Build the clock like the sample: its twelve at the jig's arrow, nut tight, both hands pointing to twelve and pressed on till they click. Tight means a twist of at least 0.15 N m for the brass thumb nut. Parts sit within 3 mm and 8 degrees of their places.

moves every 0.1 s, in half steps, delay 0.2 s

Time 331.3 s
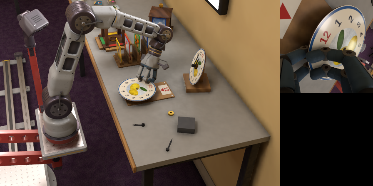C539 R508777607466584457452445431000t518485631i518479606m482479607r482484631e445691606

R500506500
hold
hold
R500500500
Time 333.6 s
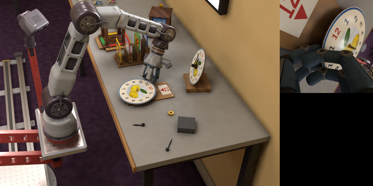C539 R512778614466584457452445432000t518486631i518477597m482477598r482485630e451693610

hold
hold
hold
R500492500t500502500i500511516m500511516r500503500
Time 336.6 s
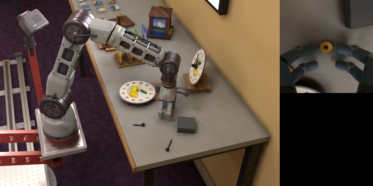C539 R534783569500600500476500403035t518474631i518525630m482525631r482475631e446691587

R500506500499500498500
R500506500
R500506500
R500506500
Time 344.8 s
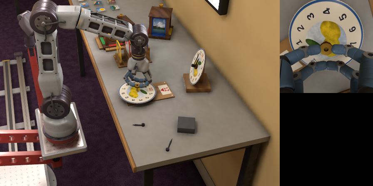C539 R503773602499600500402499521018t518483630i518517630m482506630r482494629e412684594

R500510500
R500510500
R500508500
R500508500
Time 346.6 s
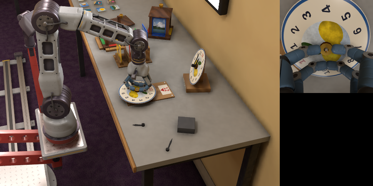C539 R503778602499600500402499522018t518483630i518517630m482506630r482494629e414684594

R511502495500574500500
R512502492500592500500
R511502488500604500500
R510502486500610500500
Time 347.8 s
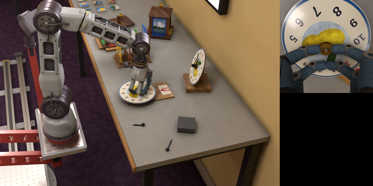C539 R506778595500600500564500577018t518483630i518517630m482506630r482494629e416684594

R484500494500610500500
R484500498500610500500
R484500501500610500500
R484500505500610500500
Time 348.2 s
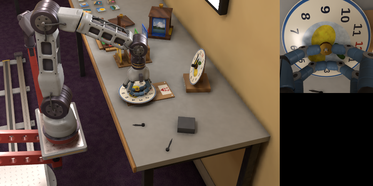C539 R503778593500600500600500507018t518483630i518517630m482506630r482494629e412684594

R486500507500612500500
R488500510500612500500
R490500514500610500500
R493500514500610500500
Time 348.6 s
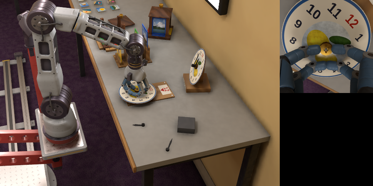C539 R499778594500600500574500432018t518483630i518517630m482506630r482494629e409684594

R495500515500612500500
R499500517500612500500
R502500518500610500500
R505500516500610500500
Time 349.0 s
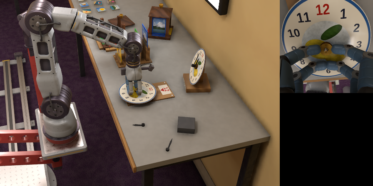C539 R498778598500600500502500400018t518483630i518517630m482506630r482494629e408684594

R509500513502610499500
R509500511502602499500
R510500508500590500500
R509500506500570500500
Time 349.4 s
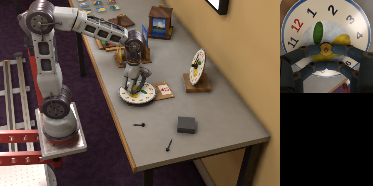C539 R499778601500600500430501429018t518483630i518517630m482506630r482494629e409684594

R508500504500550500500
R504500502500528500500
hold
hold
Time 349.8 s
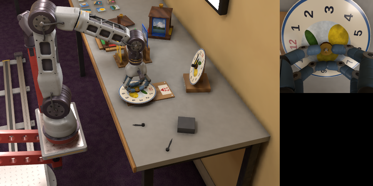C539 R501778602500600500405500468018t518483630i518517630m482506630r482494629e411684594

Rt500508496i500488494m500490494r500510494
R499500498500498500500t500503499i500496498m500496498r500504498
R499500498500492500500t500499500i500500501m500500501r500500501
R499500498500486500500i500501500m500501500r500499500
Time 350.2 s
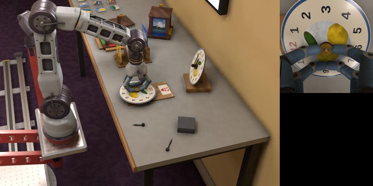C539 R501778602500600500405500469018t518483630i518517630m482506630r482494629e411684594

R496500498500474500500t500499500
R495500496500460500500i500500499m500501499r500499499
R492500496500438500500t500497499i500502499m500503499r500497499
R490500492501418502500t500493499i500506499m500509500r500491500
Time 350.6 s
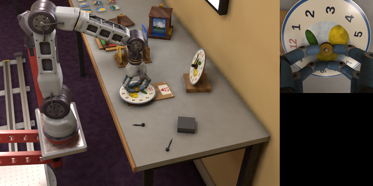C539 R500778601500600500412500452022t518481631i518519631m482507630r482492630e410684594

R491500489501402502500t500492500i500508500m500513501r500487501
R493500486500392500500t500497500i500505500m500511501
R495500484500388500500t500502501i500501501
R496500483500388500500t500504500i500498500
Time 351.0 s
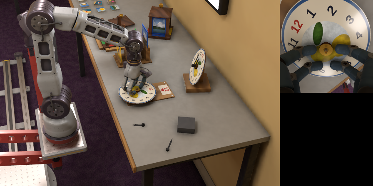C539 R498778599500600500462500407036t518474630i518526630m482518630r482481630e409684594

R501500483500388500500i500497500
R505500482500388500500i500497500
R509500485500388500500i500497500
R511500488500388500500
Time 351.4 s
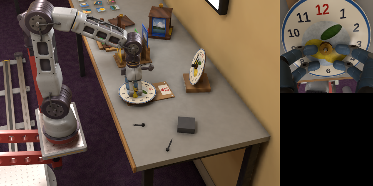C539 R498778596500600500542500409030t518478630i518523630m482521631r482479631e408684594

R513500491500388500500
R514500493500388500500
R517500496500388500500
R518498498500388500500
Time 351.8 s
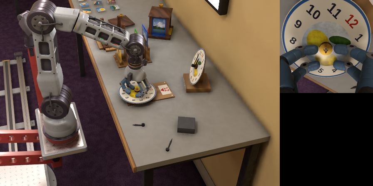C539 R501778593500600500595500469028t518478630i518521630m482521631r482479631e411684594

R518500502500388500500
R516500506500388500500
R514500510499388498500
R512498511499388498500
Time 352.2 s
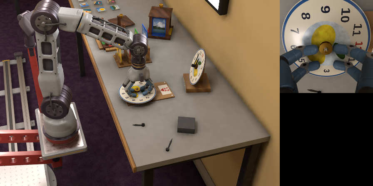C539 R505778594500600500588500548027t518478630i518521630m482521631r482479631e415684594

R509500513500388500500
R505500516500388500500
R502500518500388500500
R499500517498390501500
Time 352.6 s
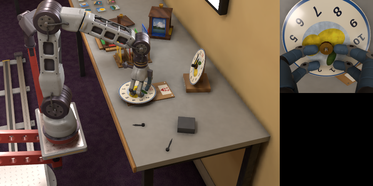C539 R507778597500600500524500597027t518478630i518521630m482521631r482479631e416684594

R497500514498400501500
R496500512500410500500
R495500511500430500500
R496500508500450500500
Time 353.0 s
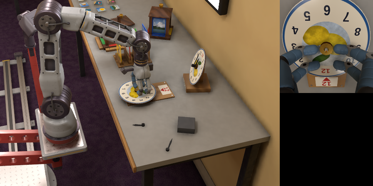C539 R506778600500600500452500588027t518478630i518521630m482521631r482479631e416684594

R497500502500472500500
hold
hold
hold
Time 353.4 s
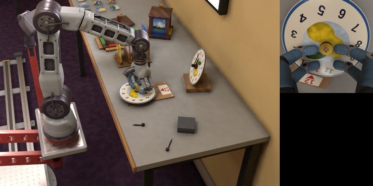C539 R506778601501600500433501574027t518478630i518521630m482521631r482479631e415684594

R502500499501504502500t500503500i500497500m500497500r500503500
R502500499501506502500t500505500i500495500m500495500r500505500
R502500499500514500500i500495500m500495500r500505500
R503500498500526500500t500501500i500501500m500496500r500504500
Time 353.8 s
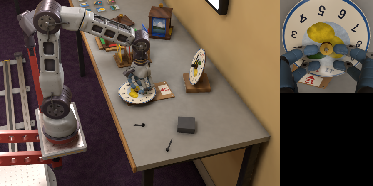C539 R506778601500600500434500575023t518480630i518520631m482519631r482481631e416684594

R506500494500548500500t500505497i500489494m500490495r500510495
R505500489500572500500t500513492i500478486m500481487r500519487
R503500486500594500500t500517489i500472481m500476482r500524482
R503500483500608500500t500515491i500476485m500486491r500514491
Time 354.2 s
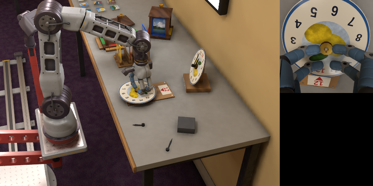C539 R506778599500600500463500593019t518483630i518517630m482508626r482492626e417685594

R501500483500614500500t500516492i500476487m500487494r500513494
R496500483499616498500t500513493i500479489m500492497r500509497
R492502484499616498500t500510495i500483492m500496499r500505499
R488502486500616500500t500507496i500487494m500499500r500501500
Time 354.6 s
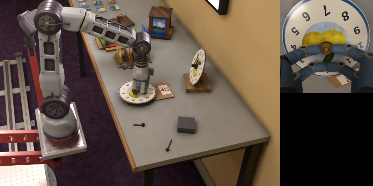C539 R506777596500600500543500590018t518483630i518517631m482506626r482494626e416684594

R486502490500616500500t500505497i500490496m500502501r500499501
R485502491500616500500t500504498i500492497m500503502r500497501
R482502495500616500500t500503499i500494498m500504502r500496502
R483502499500616500500t500502499i500495498m500504502r500496502
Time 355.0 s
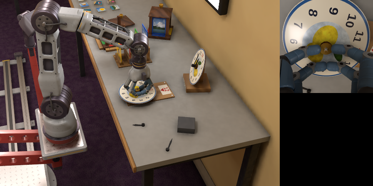C539 R504777593500600500596500528018t518483630i518517631m482508627r482493627e414684594

R483502504500616500500i500496499m500504502r500496502
R483502507500616500500t500502499i500497499r500497501
R485502510499616498500t500502500m500502501
R489502512500616500500
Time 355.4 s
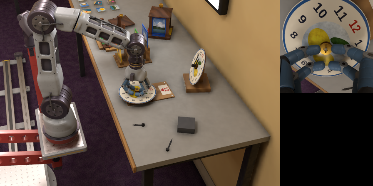C539 R500777594500600500584500446019t518482630i518517631m482512629r482488629e410684594

R491502515500616500500t500503499i500495498m500499500r500501500
R494502516500616500500t500504498i500494498m500498499r500502499
R499502517500616500500m500497499r500503499
R502502518500616500500i500493497
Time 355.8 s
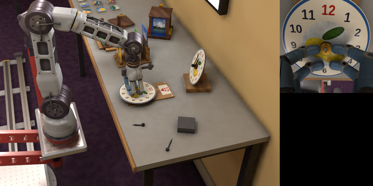C539 R498777597500600500516500401018t518483630i518517631m482512630r482488629e408684594

R505500516500616500500i500494497m500499499
R508500516500614500500
R510502512500604500500t500503499i500495498m500501500r500499500
R511502509500592500500i500496499m500502501r500498501
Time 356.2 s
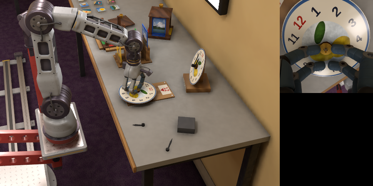C539 R499777600500600500437500423018t518483630i518517631m482510628r482490629e409684594

R511502505500572500500t500502499
R507502503500550500500m500502501r500498501
R504500502502526499500
R503500501502510499500
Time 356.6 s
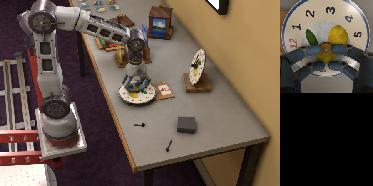C539 R501778602500600500406500466018t518482630i518517631m482512629r482489629e411684594

Rt500503499m500499499r500501499
Ri500495498
Ri500496498
R500502500500496500500t500501500i500499500m500500501r500500501
R498502501501490502500t500499500i500501500m500501501r500499501
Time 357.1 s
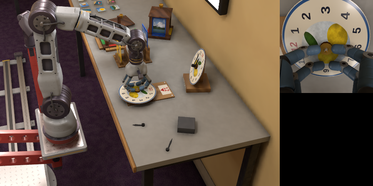C539 R501777602500600500404500470018t518483630i518517631m482512629r482489629e411684594

R497502499499480503500m500502501r500498501
R496502498500466500500t500498500i500501500m500502500r500498500
R492500496500440500500i500501500m500503500r500497500
R490500492500418500500t500496500i500503500m500504500r500496500
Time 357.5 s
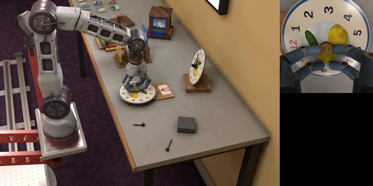C539 R500778602500600500410500457022t518481630i518519631m482513630r482487630e411684594

R490500488500402500500t500495500i500505500m500507501r500493501
R491500487500392500500t500497500r500494501
R493500486500388500500t501500500i500501499r500495500
R496500483500386500500t500502500i500499499m500502500r500497500
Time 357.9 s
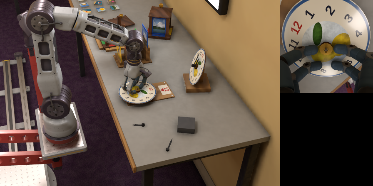C539 R498778600500600500458500409031t518477630i518523631m482519630r482481630e409684594

R501500483500386500500
R505500482500386500500t500501500i500499500m500501500
R509500485500386500500
R510500486500386500500
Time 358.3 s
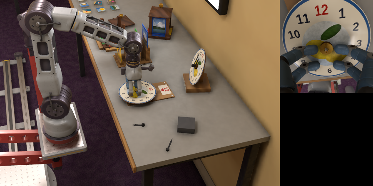C539 R498778596500600500538500408028t518478630i518522630m482521630r482479630e408684594

R512500490498388501500
R513500491498388501500
R516500495500386500500
R518500498500386500500
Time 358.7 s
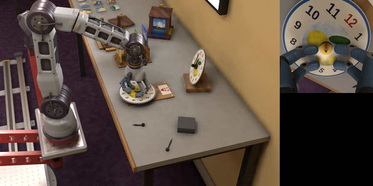C539 R501778594500600500594500466028t519479630i518522630m482521630r482478630e411684594

R518500502500388500500
R516500506500388500500
R514500510500386500500
R512500511500386500500
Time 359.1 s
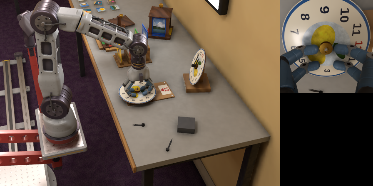C539 R504778594500600500589500546028t519479630i518522630m482521630r482478630e414684594

R509500513500386500500
R507500514500388500500
R504500517500388500500
R502500518500388500500
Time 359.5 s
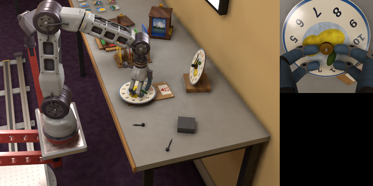C539 R507778596500600500526500597028t519479630i518522630m482521630r482478630e416684594

R498500516500396500500
R494500513500410500500
R494500509500430500500
R494500506500450500500
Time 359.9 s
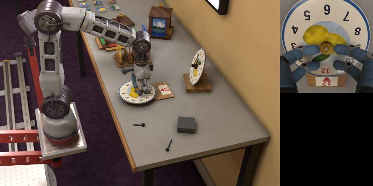C539 R506778600500600500453500588028t519479630i518522630m482521630r482478630e416684594

R498502504500474500500
hold
R500500500500498500500
hold
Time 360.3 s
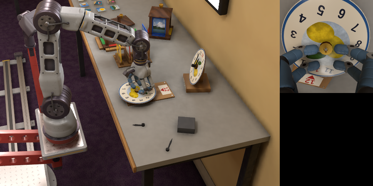C539 R506778601500600500434500575028t519479630i518522630m482521630r482478630e416684594

hold
R502500499500504500500t500502500i500498500m500499500r500501500
R502500499501506502500t500505500i500495500m500495500r500505500
R502500496501514502500
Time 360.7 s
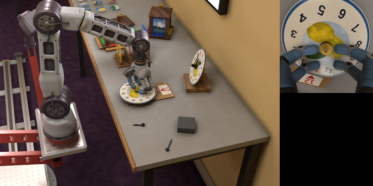C539 R506778601500600500434500575027t519479630i518522630m482521630r482479630e416684594

R502500496500526500500t500504500i500495500m500495500r500505500
R503500493500550500500t500501498i500494497m500496498r500504498
R505502489500572500500t500509494i500483490m500485491r500515491
R506502487500592500500t500516489i500474482m500477484r500523484
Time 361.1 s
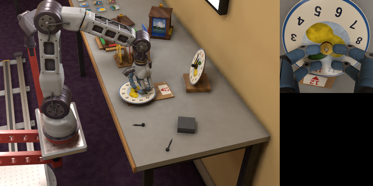C539 R506777600500600501451499587020t519482631i518518631m482515630r482484630e416684594

R503500483500608500500t500516490i500474483m500480486r500520486
R501500483500614500500t500517491i500473484m500486493r500514493
R496500483500616500500t500515493i500476487m500490496r500511496
R493500486500616500500t499512494i500479489m500493498r500507498
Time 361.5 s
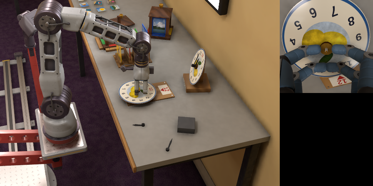C539 R507778597500600501523499597018t519483630i518518630m482506624r482494624e417685594

R490502485500616500500t499509495i500484492m500497499r500503499
R488502489500616500500t500507496i500488494m500500501r500499500
R485502491500616500500t500505497i500491495m500503501r500497501
R482502495500614500500t500504498i500493497m500504502r500496502
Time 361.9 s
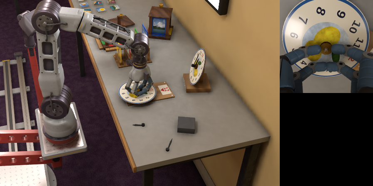C539 R504777594500600501588499547018t518483631i518517631m482506626r482493627e414684594

R483502499500614500500t500503499i500495498m500505502r500496502
R482502502500616500500t500502499i500496498m500504502r500496502
R484502505500616500500i500497498m500504501r500497501
R485502510500616500500i500498499m500503501r500497501
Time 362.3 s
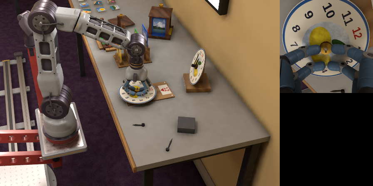C539 R501777593501600500594499465018t518483631i518517631m482511628r482489629e410684594

R487502513500616500500
R491502515500616500500t500504499i500496499m500499500r500501500
R494502516501616502500i500494498m500497499r500503499
R499502517501616502500t500504498
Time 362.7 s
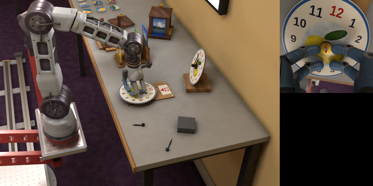C539 R498777596501600500536499407018t518483630i518517630m482513629r482487629e408684594

R502502518500616500500
R507502517500616500500
R510502515500614500500
R510502512500604500500
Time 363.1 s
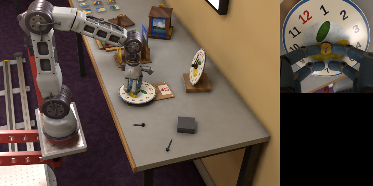C539 R498777600500600500454500411018t518483630i518517630m482510628r482489628e408684594

R511502509500592500500
R509502506501572502500
R507500503501550502500
R504502502500526500500
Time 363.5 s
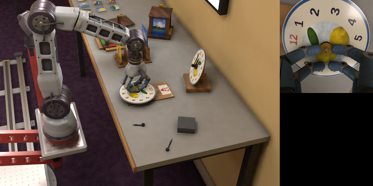C539 R501777602500600500409499459018t518483630i518517630m482510628r482489628e411684594

hold
hold
R500502500500496500500t500503499i500495498
R500502500500492500500t500501500i500498500
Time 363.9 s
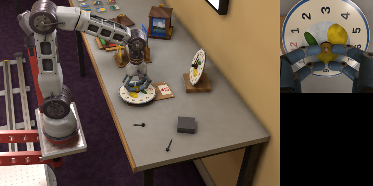C539 R501777602500600499405499470018t518483630i518517630m482510628r482489628e412684594

R497502499500480500500t500499500i500501500
R496502498500464500500m500501500r500499500
R492502496501438502500t500498500i500501500m500502500r500498500
R490500492501416502500i500501500
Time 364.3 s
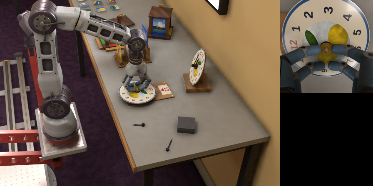C539 R500778602500600499410499457019t518482630i518518630m482510628r482489628e411684594

R490500488502398499500t500496500i500503500m500504500r500496500
R490500485502388499500t500495501i500505500m500508501r500492501
R493500483500382500500t500497500i500504500
R498500482498382501500t501500500i500501500m500506502r500494502
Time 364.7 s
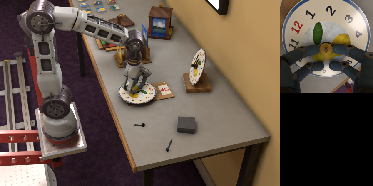C539 R498778599500600500459500409026t518478630i518521630m482515628r482485629e408684594

R502500482500382500500t500501500
R505500482500382500500t500501500m500502501
R509500485500382500500
R511500488500382500500
